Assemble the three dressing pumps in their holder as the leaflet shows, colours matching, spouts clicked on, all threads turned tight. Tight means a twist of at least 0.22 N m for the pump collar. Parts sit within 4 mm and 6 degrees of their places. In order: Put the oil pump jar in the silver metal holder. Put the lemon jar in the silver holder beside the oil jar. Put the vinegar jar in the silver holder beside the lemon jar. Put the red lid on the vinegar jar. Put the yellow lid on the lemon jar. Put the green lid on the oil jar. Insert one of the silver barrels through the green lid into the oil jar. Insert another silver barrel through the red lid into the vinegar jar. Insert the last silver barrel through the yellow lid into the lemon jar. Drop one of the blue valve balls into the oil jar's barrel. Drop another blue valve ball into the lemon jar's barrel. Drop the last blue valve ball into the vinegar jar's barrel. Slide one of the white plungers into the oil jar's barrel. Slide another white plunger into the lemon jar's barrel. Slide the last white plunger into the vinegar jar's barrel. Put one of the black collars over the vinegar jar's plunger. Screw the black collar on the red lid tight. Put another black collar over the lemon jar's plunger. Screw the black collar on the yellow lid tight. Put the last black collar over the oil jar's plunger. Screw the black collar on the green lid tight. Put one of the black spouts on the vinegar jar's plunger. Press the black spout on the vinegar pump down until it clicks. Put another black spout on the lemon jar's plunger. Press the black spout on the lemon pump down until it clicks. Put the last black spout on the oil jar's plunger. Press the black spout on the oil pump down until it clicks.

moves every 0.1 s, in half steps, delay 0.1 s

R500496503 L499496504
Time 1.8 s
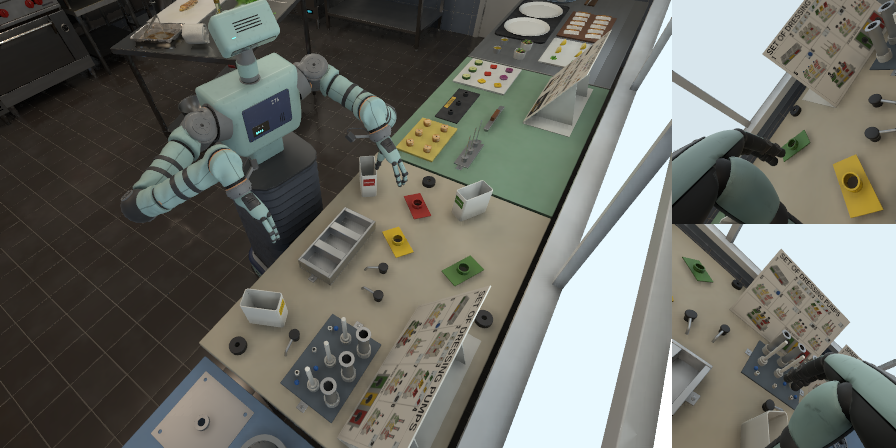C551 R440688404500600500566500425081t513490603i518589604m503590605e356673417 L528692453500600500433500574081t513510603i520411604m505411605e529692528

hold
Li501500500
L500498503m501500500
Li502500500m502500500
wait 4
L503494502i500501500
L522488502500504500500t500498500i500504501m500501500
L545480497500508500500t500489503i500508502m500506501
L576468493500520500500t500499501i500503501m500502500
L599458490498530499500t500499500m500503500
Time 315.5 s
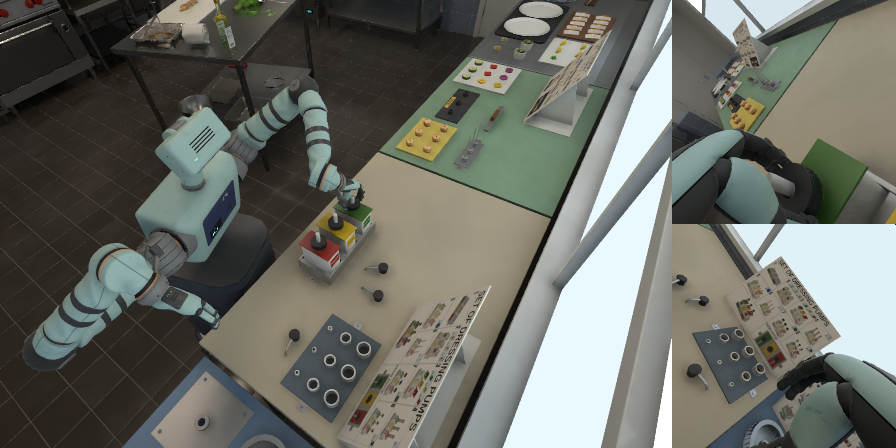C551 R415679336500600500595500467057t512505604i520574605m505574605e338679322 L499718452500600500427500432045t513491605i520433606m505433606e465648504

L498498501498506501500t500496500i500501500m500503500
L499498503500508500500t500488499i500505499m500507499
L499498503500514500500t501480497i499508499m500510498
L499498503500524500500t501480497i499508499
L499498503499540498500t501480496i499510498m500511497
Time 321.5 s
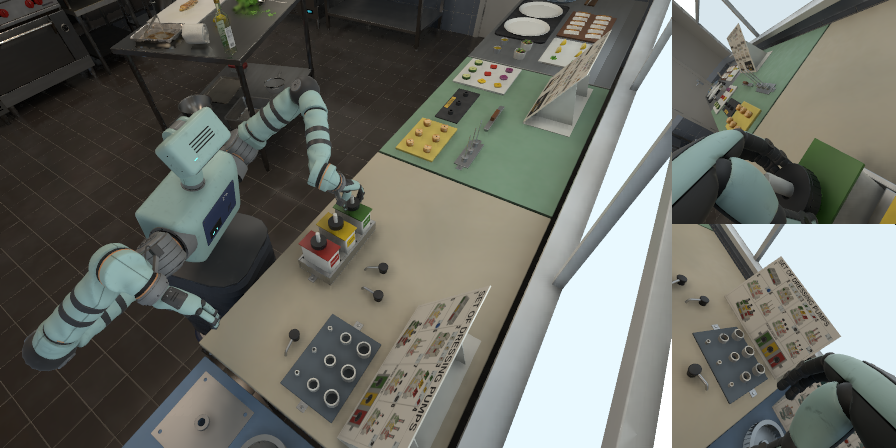C551 R415679336500600500595500467057t512505604i520574605m505574605e338679322 L499719451500600500422500437042t513488605i520434605m505433605e466649506

L499498503500540500500
L499498503500558500500t500481497
L497498503498580501500m500511498
L497498503498598501500
L497500503498606501500
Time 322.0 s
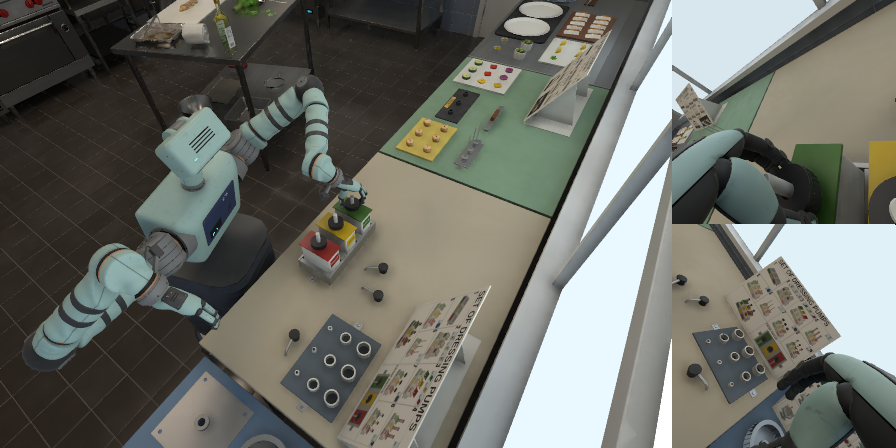C551 R415679336500600500595500467057t512505604i520574605m505574605e338679322 L499719451500600500400500497042t513489605i520435605m505434605e468659524

L497500503498606501500
L497498503498606501500
L497498503498608501500
L498498505498608501500
L500498504498606501500
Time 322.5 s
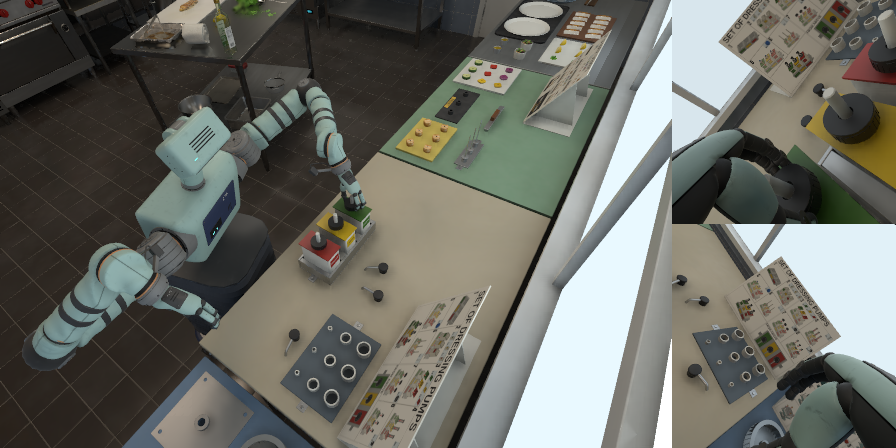C551 R415679336500600500595500467057t512505604i520574605m505574605e337679322 L499719452500600501446499584042t513489605i520435605m505434605e465673542

L499498503496606501500
L499498503496602501500t499480497e530532473
L501498502498588501500
L498498501498570501500
L498498501499554503500
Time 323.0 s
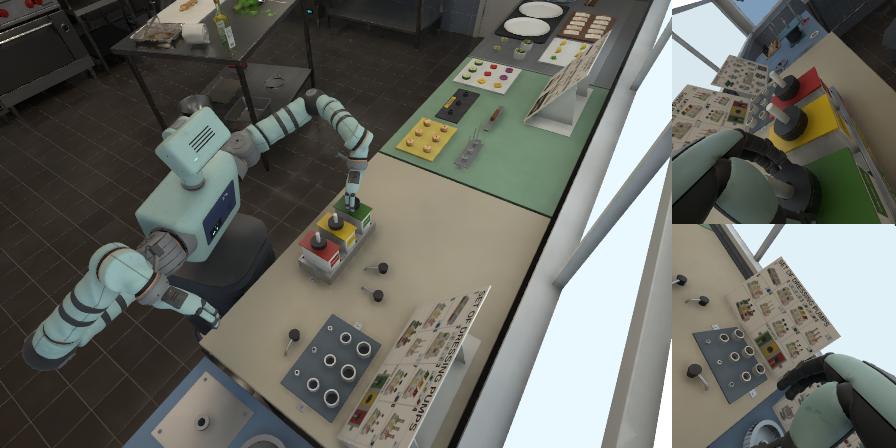C551 R415679336500600500595500467057t512505604i520574605m505574605e337679322 L499719452501600500529500596042t513489605i520435605m505434605e471681536

L498498501501542502500
L498498501500524500500
hold
hold
hold
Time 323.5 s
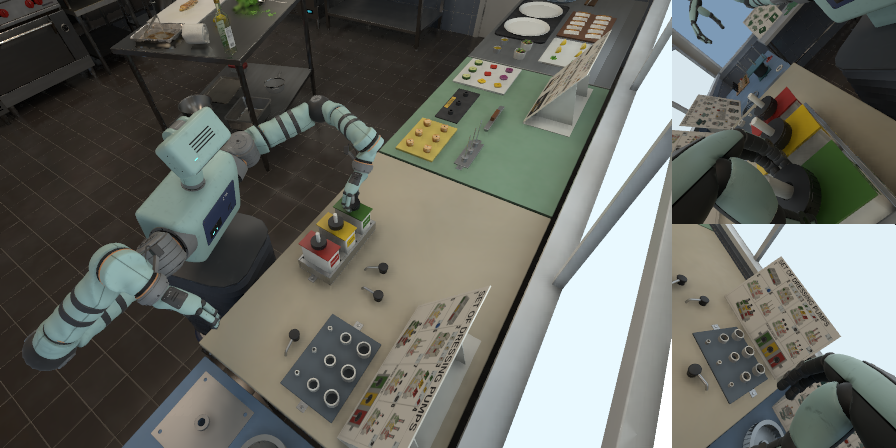C551 R415679336500600500595500467057t512505604i520574605m505574605e337679322 L499719452500600500548500588042t512489605i520435605m505434605e473682532

L498498501500504500500t500485497i500507499m500508498
L498498501500506500500t500495500i500503500m500503500
L499498503500496500500t500501500i500499500m500499500
L499498503500482500500t500501500i500499500m500499500
L499498503500466500500t500501500i500498500m500498500
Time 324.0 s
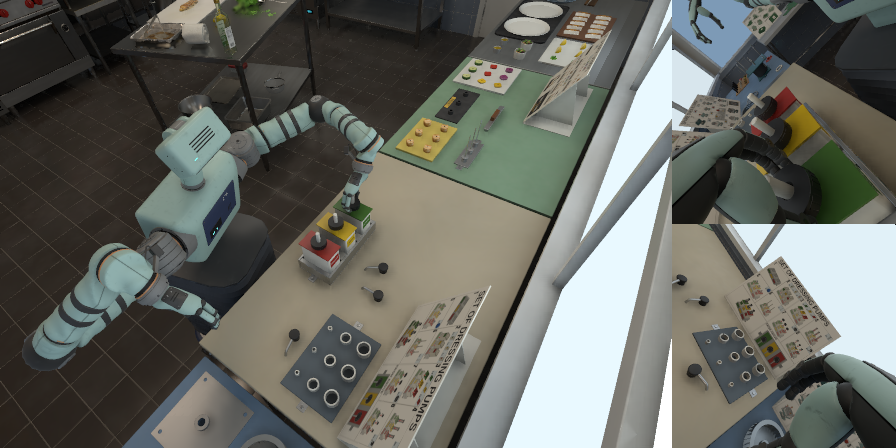C551 R415679336500600500595500467057t512505604i520574605m505574605e337679322 L499719452500600500547500589045t512491605i520434605m505433606e473683532

L499498503500450500500t500502500i499498500m500498500e480480530
L499498503500424500500t500505500i499494500m500495500
L497496503500402500500i500494500m500495500
L496496501500396500500t501503500
L496496501499394498500t501501500
